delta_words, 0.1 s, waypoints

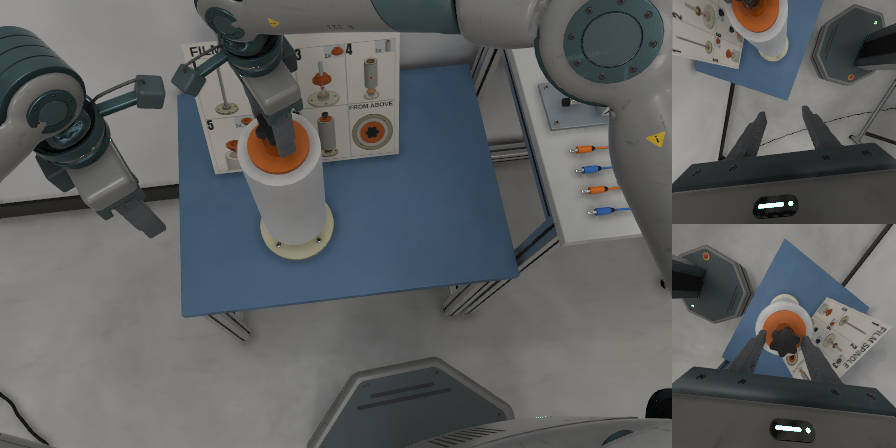R -98 671 387, 0 100 0, -53 0 85, 66. L -256 620 250, 0 100 0, 56 0 -83, 66. Camera 1096, -1 94 34, 100 1 0

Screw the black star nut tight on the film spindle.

R down 1 away 1 ccw 28 L left 1 down 1 tipaway 0
